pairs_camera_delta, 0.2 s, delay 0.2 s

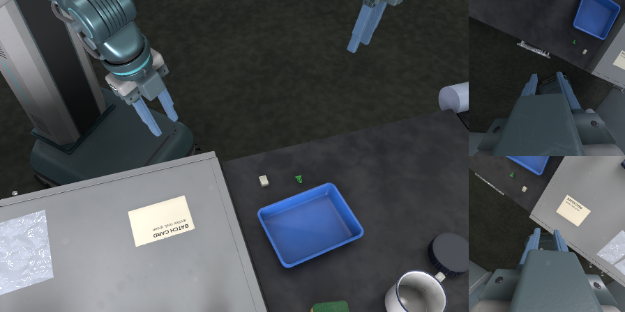R -122 -60 719, 18 52 83, -69 67 -27, 28. L 253 -231 841, -14 67 73, -68 46 -56, 40. Camera 820, 1 -56 -83

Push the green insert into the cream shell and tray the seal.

R: position x=+75 y=-15 z=-2 rotation rx=+3.2 ry=+14.8 rz=+4.7 grip=+1 | L: position x=-35 y=+49 z=-47 rotation rx=-9.0 ry=+2.4 rz=+13.4 grip=-12
